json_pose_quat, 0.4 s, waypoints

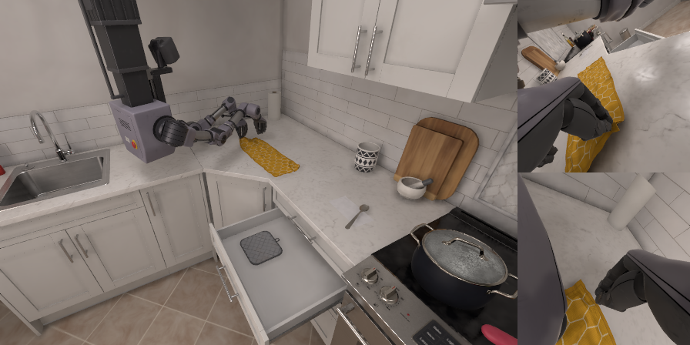R 734 -70 358, 0 0 -100, 93 37 0, 0, tips 15 42 125, 21 52 126, 5 51 125, -11 51 121, -29 52 109. L 597 -27 359, -3 -12 -99, 19 97 -12, 0, tips 14 -43 124, 21 -50 125, 5 -50 126, -11 -47 121, -28 -48 109. Base. Camera -436 -1213 1052, 60 59 -53, 69 -72 -3
{"right": {"position": [0.734, -0.070, 0.358], "rotation": [0.000, -0.561, -0.828, 0.002], "gripper": 0.000, "thumb": [0.015, 0.042, 0.125], "index": [0.021, 0.052, 0.126], "middle": [0.005, 0.051, 0.125], "ring": [-0.011, 0.051, 0.121], "little": [-0.029, 0.052, 0.109]}, "left": {"position": [0.597, -0.027, 0.359], "rotation": [0.007, -0.095, -0.994, 0.060], "gripper": 0.000, "thumb": [0.014, -0.043, 0.124], "index": [0.021, -0.050, 0.125], "middle": [0.005, -0.050, 0.126], "ring": [-0.011, -0.047, 0.121], "little": [-0.028, -0.048, 0.109]}, "base": [0.000, 0.000, 0.000]}

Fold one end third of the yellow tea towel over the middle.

{"right": {"position": [0.736, -0.068, 0.355], "rotation": [0.000, -0.550, -0.835, 0.002], "thumb": [0.015, 0.041, 0.124], "index": [0.021, 0.054, 0.126], "middle": [0.005, 0.053, 0.125], "ring": [-0.011, 0.054, 0.121], "little": [-0.030, 0.055, 0.109]}, "left": {"position": [0.599, -0.024, 0.350], "rotation": [0.008, -0.095, -0.994, 0.046], "thumb": [0.018, -0.063, 0.115], "index": [0.020, -0.037, 0.120], "middle": [0.005, -0.043, 0.122], "ring": [-0.010, -0.047, 0.121], "little": [-0.029, -0.048, 0.109]}}
